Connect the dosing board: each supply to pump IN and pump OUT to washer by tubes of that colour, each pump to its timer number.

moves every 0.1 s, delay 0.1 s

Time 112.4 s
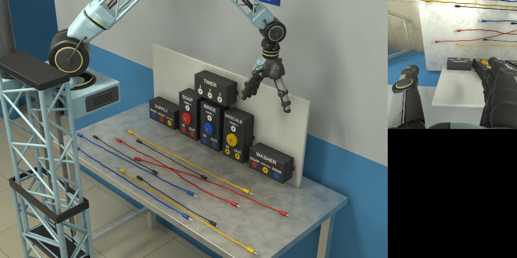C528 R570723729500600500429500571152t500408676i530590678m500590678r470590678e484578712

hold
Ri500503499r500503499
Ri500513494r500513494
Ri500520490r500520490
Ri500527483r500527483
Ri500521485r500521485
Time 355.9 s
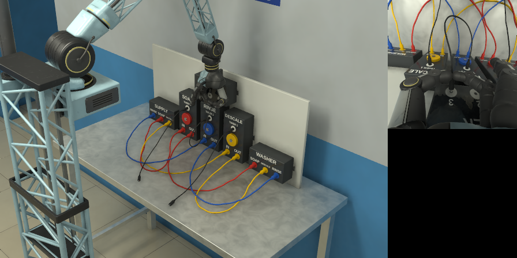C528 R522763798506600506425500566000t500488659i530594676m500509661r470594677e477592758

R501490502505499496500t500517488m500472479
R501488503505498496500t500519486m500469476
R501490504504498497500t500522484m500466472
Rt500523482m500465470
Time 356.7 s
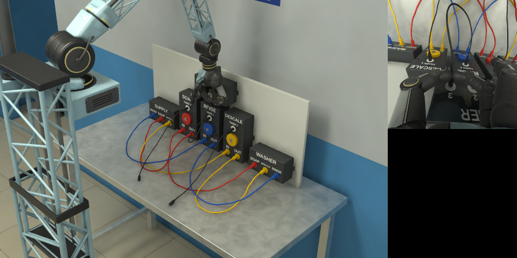C528 R521760798511599513424500565000t500487660i530595676m500509662r470595677e477588754

R503495504503499497500
R505494505506498495500
R507494508505499495500
R509495510503499497500
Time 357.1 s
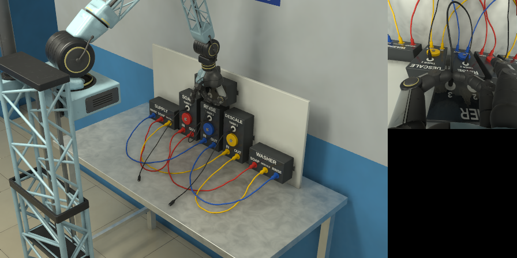C528 R522759798513598517423500564000t500487660i530595676m500509663r470595677e477588752

R508497511
R506499508
R507498508
hold
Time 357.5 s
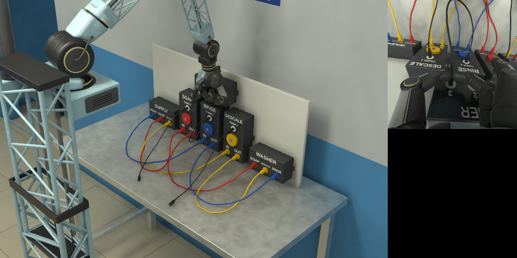C528 R522759799514597517423500564000t500487660i530595676m500509663r470595677e477588752

hold
R504497505t500522483i500502499m500467472r500503498
R501497502t500511491i500513493m500482485r500514492
R500499501t500497497i500519490m500502495r500521487
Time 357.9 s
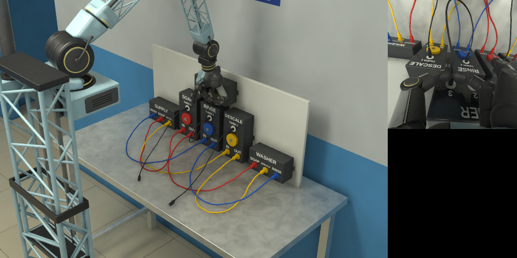C528 R522759799514597517423500564000t500487660i530595676m500509663r470596676e477588752

Rt500491499i500523486m500510497r500516490
R500499500t500491499i500518487m500511499r500516489
R499499499t500492499r500511491
R497495496t500497499m500503501r500508493
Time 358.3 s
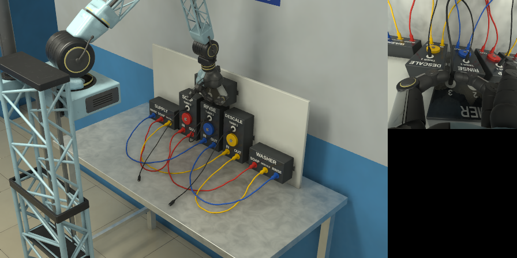C528 R522759799515597518423500563015t500480658i530621660m500518660r470619662e477587752

R494487493i500503497
R490483488t500501500i500503497
R487484484
R488486485i500504496
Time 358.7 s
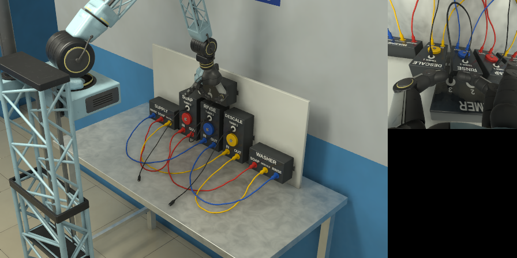C528 R519754796515597519422500563018t500478657i530622660m500520660r470625657e474581747

R490489488
hold
R498498498
Ri500503497
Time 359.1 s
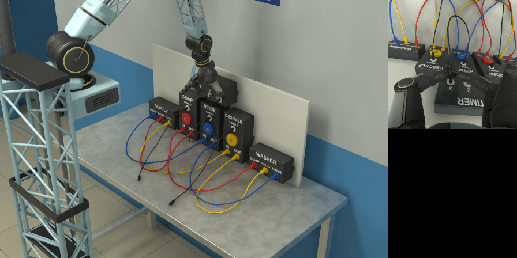C528 R516750791515597519422500563017t500479658i530622659m500520660r470625657e472578745

hold
Ri500503497
R500500500
R501500500500501500500
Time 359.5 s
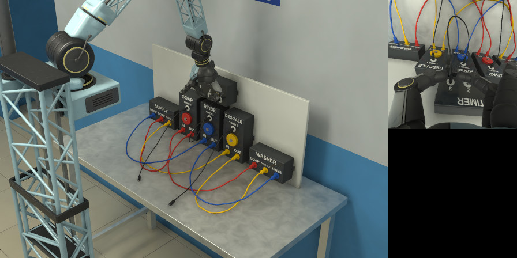C528 R516750791515597518422500563017t500479658i530621660m500520660r470625657e472578745

R500499500500506500500
R500497500500512500500i500503497
R499495501500518500500
R496495500500523500500
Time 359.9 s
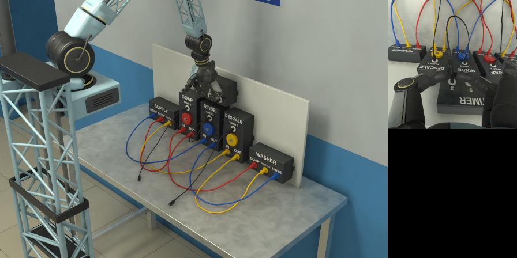C528 R516750791517597517431500572017t500479658i530620661m500519660r470625657e468577749

R482503493500527500500i500503497
R466513486500529500500
R454520480500530501500i500503497
R448524477500529501500i500503497
